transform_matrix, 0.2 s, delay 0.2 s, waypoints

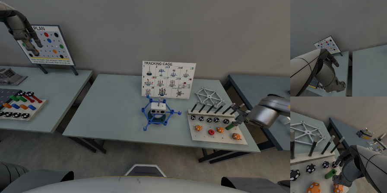R 435 -567 890, 0 0 -100, 60 -80 0, 37, tips 14 24 134, 25 78 135, 7 77 135, -11 44 72. L 503 417 1313, 0 0 -100, -87 -49 0, 35, tips 13 -16 134, 16 -87 136, 7 -47 80, -11 -43 71. Base. Camera 130 2 1485, 64 2 -77, 3 -100 0
right matrix: 0.803 0.596 0.000 0.435 0.596 -0.803 0.000 -0.567 0.000 0.000 -1.000 0.890; gripper: 0.037; thumb: 0.014 0.024 0.134; index: 0.025 0.078 0.135; middle: 0.007 0.077 0.135; ring: -0.011 0.044 0.072
left matrix: 0.493 -0.870 0.002 0.503 -0.870 -0.493 0.002 0.417 -0.001 -0.002 -1.000 1.313; gripper: 0.035; thumb: 0.013 -0.016 0.134; index: 0.016 -0.087 0.136; middle: 0.007 -0.047 0.080; ring: -0.011 -0.043 0.071
base: 0.000 0.000 0.000

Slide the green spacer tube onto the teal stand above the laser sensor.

right matrix: 0.797 0.604 0.001 0.433 0.604 -0.797 -0.003 -0.568 -0.001 0.003 -1.000 0.854; index: 0.025 0.078 0.136; middle: 0.006 0.077 0.136
left matrix: 0.490 -0.872 0.004 0.503 -0.872 -0.490 -0.001 0.417 0.003 -0.003 -1.000 1.313; gripper: 0.034; thumb: 0.012 -0.016 0.134; ring: -0.011 -0.043 0.070
